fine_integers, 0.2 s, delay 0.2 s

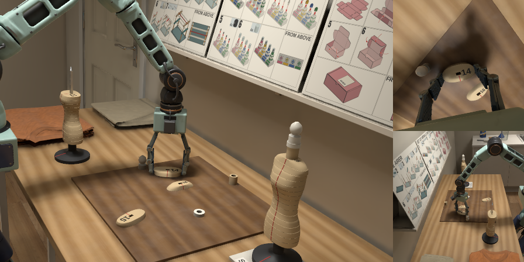R 551 -9 32, 1 0 -100, 86 -51 0, 85. Base. Camera -115 -1189 634, 51 79 -33, 85 -52 7
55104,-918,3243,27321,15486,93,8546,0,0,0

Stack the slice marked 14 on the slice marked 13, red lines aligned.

53267,327,11059,28004,14234,-18,8033,15,-14,0
